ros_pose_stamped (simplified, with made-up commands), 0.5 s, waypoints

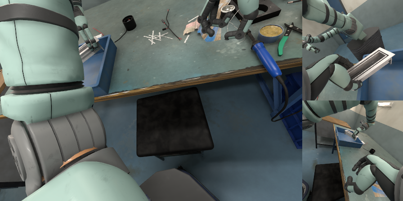R 474 171 165, -36 -4 -93, -5 100 -2, 10, tips 14 24 91, 14 56 91, 5 36 62. L 330 554 133, -25 -3 -97, 11 99 -5, 32, tips 12 -16 104, 17 -61 105, 4 -61 105. Camera 258 63 357, 17 54 -83, 67 -68 -30
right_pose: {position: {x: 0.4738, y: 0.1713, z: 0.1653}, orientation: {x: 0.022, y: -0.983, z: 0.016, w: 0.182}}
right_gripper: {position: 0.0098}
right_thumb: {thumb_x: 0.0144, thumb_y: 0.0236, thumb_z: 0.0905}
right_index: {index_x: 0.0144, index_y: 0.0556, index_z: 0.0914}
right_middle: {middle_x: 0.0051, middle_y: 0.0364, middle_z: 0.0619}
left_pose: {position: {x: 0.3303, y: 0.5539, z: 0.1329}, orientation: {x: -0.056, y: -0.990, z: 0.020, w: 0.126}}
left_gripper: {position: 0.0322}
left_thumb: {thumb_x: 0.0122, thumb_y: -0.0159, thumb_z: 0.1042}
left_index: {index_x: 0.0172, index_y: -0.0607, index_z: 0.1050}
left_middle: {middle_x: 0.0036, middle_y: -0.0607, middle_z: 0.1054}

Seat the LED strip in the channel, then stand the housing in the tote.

right_pose: {position: {x: 0.4737, y: 0.1713, z: 0.1651}, orientation: {x: 0.022, y: -0.983, z: 0.016, w: 0.182}}
right_gripper: {position: 0.0097}
right_thumb: {thumb_x: 0.0150, thumb_y: 0.0231, thumb_z: 0.0902}
right_index: {index_x: 0.0151, index_y: 0.0556, index_z: 0.0912}
right_middle: {middle_x: 0.0050, middle_y: 0.0365, middle_z: 0.0616}
left_pose: {position: {x: 0.2766, y: 0.6209, z: 0.1226}, orientation: {x: -0.077, y: -0.988, z: 0.016, w: 0.131}}
left_gripper: {position: 0.0171}
left_thumb: {thumb_x: 0.0136, thumb_y: -0.0348, thumb_z: 0.1003}
left_index: {index_x: 0.0170, index_y: -0.0489, index_z: 0.1021}
left_middle: {middle_x: 0.0038, middle_y: -0.0535, middle_z: 0.1033}
